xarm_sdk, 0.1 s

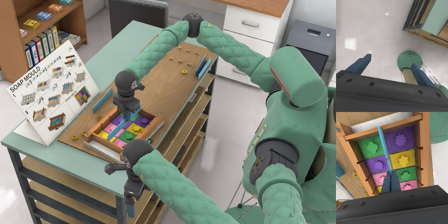R 713 35 96, 0 -1 -100, -97 23 -1, 2. L 467 510 263, 0 0 -100, 0 -100 0, 110. Base. Camera 202 1159 1289, 20 -70 -68, -95 -32 5
right.set_servo_cartesian([713.1, 35.4, 96.3, -179.7, -0.3, -103.1])
right.set_gripper_position(13)
left.set_servo_cartesian([466.6, 509.5, 263.0, 179.9, 0.1, 0.0])
left.set_gripper_position(850)
base.move(0.0, 0.0, 0.0)

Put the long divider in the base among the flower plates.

right.set_servo_cartesian([712.6, 34.4, 91.8, -179.8, 0.1, -103.1])
right.set_gripper_position(0)
left.set_servo_cartesian([466.6, 509.2, 263.1, 180.0, 0.1, 0.0])
